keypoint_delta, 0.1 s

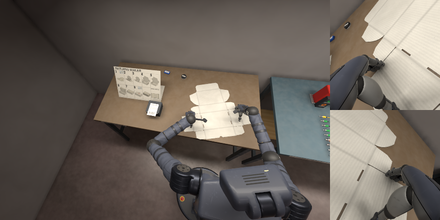R 489 1160 523, 0 99 -12, 3 12 99, 96, tips 15 -12 123, 21 105 124, 3 108 125, -13 107 122, -28 104 102. L 107 1159 482, -3 99 -12, -16 -13 -98, 96, tips 15 12 123, 21 -106 124, 2 -107 125, -13 -107 122, -28 -104 102. Base. Camera 2022, -9 89 45, 99 10 0

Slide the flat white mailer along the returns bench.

R509502458491498496503502494t500500500i500501500m501496500r500500500l500500500 L504502461495499498505501496i500500500m502502501 B500500500
